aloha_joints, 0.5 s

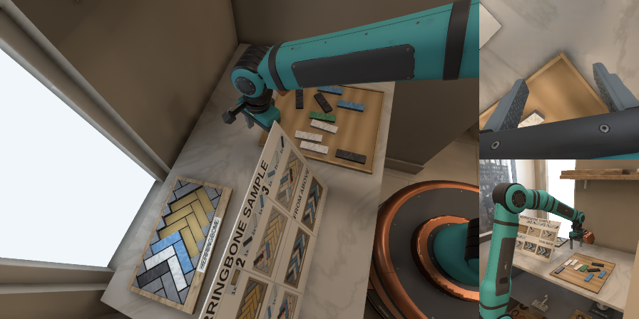R joints 16 12 102 1 66 109, 723 -185 72, 0 1 -100, 82 -57 -1, 77. Base. Camera 623 198 649, 22 -43 -88, -97 -21 -14
[0.275, 0.207, 1.786, 0.010, 1.148, 1.897, 0.70, 0.000, 0.000, 0.000]

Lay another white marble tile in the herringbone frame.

[0.359, 0.024, 2.007, -0.003, 1.107, 1.483, 0.82, 0.000, 0.000, 0.000]
